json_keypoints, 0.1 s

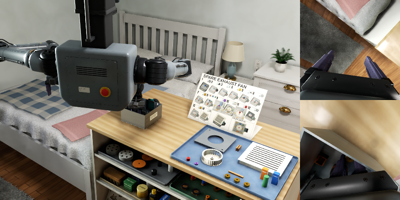R 411 -64 36, -4 2 -100, -38 92 3, 27. L 331 401 181, 1 0 -100, 0 -100 0, 94. Base. Camera -1273 -488 1004, 88 18 -44, 20 -98 2
{"right": {"points": [415.1, -65.9, 155.6, 419.9, -85.5, 34.9, 401.6, -41.8, 36.4]}, "left": {"points": [330.2, 400.7, 301.4, 330.9, 343.8, 181.4, 331.3, 457.8, 181.5]}, "base": [0.0, 0.0, 0.000]}

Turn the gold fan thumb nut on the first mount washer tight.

{"right": {"points": [415.2, -66.0, 158.6, 421.8, -90.1, 37.7, 399.7, -37.3, 39.6]}, "left": {"points": [330.4, 400.8, 301.3, 331.1, 343.8, 181.3, 331.4, 457.8, 181.3]}}
